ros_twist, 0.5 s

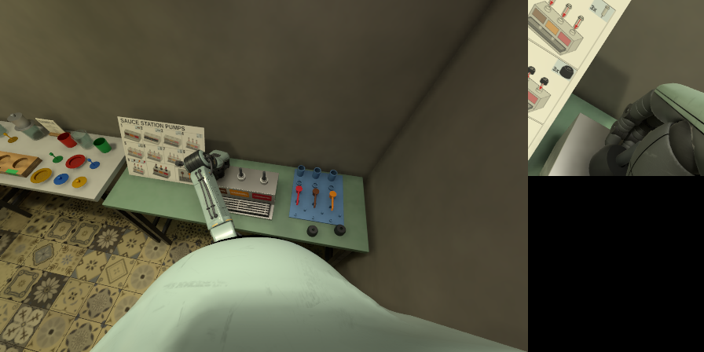R 693 114 134, 0 1 -100, 90 -43 0, 40, tips 18 27 148, 31 85 150, 8 86 149, -14 51 68. Base. Head -8 56. Camera 100 -10 945, 55 -8 -83, -14 -99 0

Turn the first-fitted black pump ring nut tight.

twist: {linear: {x: 0.000, y: -0.001, z: -0.001}, angular: {x: 0.00, y: 0.01, z: -1.34}}
gripper: {position: 0.025}
thumb: {thumb_x: 0.002, thumb_y: 0.001, thumb_z: -0.001}
index: {index_x: 0.000, index_y: -0.004, index_z: -0.001}
middle: {middle_x: 0.000, middle_y: -0.004, middle_z: 0.000}
ring: {ring_x: 0.000, ring_y: 0.000, ring_z: 0.000}
cmd_vel: {linear: {x: 0.000, y: 0.000}, angular: {z: 0.000}}
head: {pan: 0.00, tilt: 0.00}
